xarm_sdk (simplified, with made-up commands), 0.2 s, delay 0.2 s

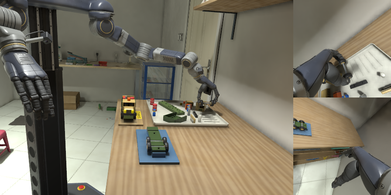R 401 -287 202, 0 0 -100, 100 0 0, 96, tips 15 -12 123, 21 106 124, 4 106 125, -13 107 122, -28 104 102. L 539 535 86, 0 0 -100, -74 -68 0, 66, tips 15 -6 124, 24 -86 125, 7 -86 125, -9 -40 60, -21 -40 54. Base. Camera 928 -538 387, -57 78 -27, 80 60 6
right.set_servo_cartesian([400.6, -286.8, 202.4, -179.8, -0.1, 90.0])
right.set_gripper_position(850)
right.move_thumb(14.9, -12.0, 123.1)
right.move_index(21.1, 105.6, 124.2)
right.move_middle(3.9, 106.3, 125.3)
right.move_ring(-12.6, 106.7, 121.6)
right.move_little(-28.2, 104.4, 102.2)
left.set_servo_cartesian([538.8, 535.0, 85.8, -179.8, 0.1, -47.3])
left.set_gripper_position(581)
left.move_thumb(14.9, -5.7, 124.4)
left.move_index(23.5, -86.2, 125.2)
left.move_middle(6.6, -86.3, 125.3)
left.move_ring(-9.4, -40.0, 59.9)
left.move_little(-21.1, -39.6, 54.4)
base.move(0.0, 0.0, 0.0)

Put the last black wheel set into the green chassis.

right.set_servo_cartesian([400.4, -287.0, 202.4, -179.9, -0.1, 90.0])
left.set_servo_cartesian([548.9, 441.5, 113.9, -180.0, 0.1, -47.4])
left.set_gripper_position(453)
left.move_thumb(15.9, -28.0, 122.9)
left.move_index(22.7, -75.6, 124.5)
left.move_middle(6.4, -74.0, 123.3)
left.move_ring(-9.5, -40.1, 58.1)
left.move_little(-21.2, -41.0, 51.8)
